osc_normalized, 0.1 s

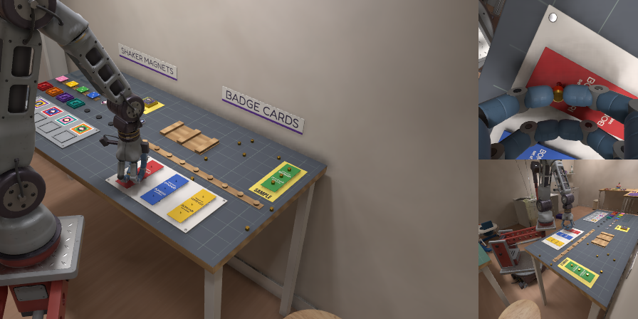R 506 -272 823, 0 -1 -100, 95 -32 0, 7, tips 18 -11 130, 18 12 130, -18 6 130, -18 -6 130. Base. Camera -576 -355 1657, 80 -17 -58, -18 -98 5

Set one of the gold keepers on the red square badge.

[0.000, 0.000, -0.017, -0.002, -0.008, 0.000, 1.00, 0.000, 0.000, 0.000, 0.000, 0.007, 0.006, 0.000, 0.008, 0.008, 0.000, -0.008, 0.008, 0.000, 0.000, 0.000]
